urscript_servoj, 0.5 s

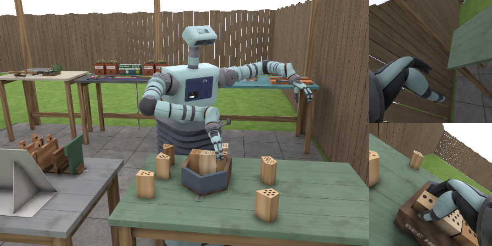R joints 73 56 -74 110 63 -102 153, 567 -196 923, 29 13 -95, 74 -66 13, 41, tips 12 11 105, 18 64 105, 4 65 105. L joints 4 97 10 116 85 -56 53, 491 415 1072, 26 0 -97, -97 2 -26, 68, tips 13 1 105, 18 -79 106, 3 -79 105. Torso joints 246. Base. Camera 1600 -1014 1491, -81 50 -30, 52 85 -2
servoj([1.2668, 0.9821, -1.2887, 1.9112, 1.1013, -1.7882, 2.6754]) # right
rq_move(125) # right
set_thumb([0.012, 0.011, 0.105]) # right
set_index([0.018, 0.064, 0.105]) # right
set_middle([0.004, 0.065, 0.105]) # right
servoj([0.0712, 1.6926, 0.1695, 2.0245, 1.4786, -0.9826, 0.9245]) # left
rq_move(41) # left
set_thumb([0.013, 0.001, 0.105]) # left
set_index([0.018, -0.079, 0.106]) # left
set_middle([0.003, -0.079, 0.105]) # left
set_torso([0.246])
set_base([0.000, 0.000, 0.0000])

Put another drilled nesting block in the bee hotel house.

servoj([1.3100, 1.1558, -1.2671, 2.0013, 1.0937, -1.3154, 1.9322]) # right
rq_move(12) # right
set_thumb([0.012, -0.007, 0.104]) # right
set_index([0.018, 0.086, 0.105]) # right
set_middle([0.003, 0.085, 0.105]) # right
servoj([0.0745, 1.6932, 0.1645, 2.0239, 1.4777, -0.9809, 0.9247]) # left
set_index([0.017, -0.080, 0.106]) # left
set_base([0.000, 0.000, 0.0003])
